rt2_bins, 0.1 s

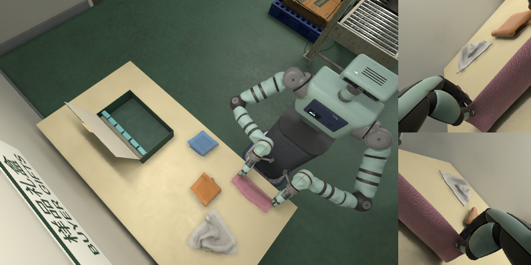R 524 -112 73, 14 0 -99, 99 -1 14, 1, tips 13 35 102, 14 48 104, 3 47 104. L 527 96 72, 13 0 -99, -99 1 -13, 0, tips 14 -34 103, 18 -48 105, 4 -47 104. Base. Camera 964 -148 1257, -35 -23 -91, -68 73 7

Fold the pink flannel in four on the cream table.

0 124 128 124 128 125 128 255 128 128 128 128 128 128 128 128 128 124 128 125 128 125 128 255 128 128 128 128 128 128 128 128 128 128 128 128
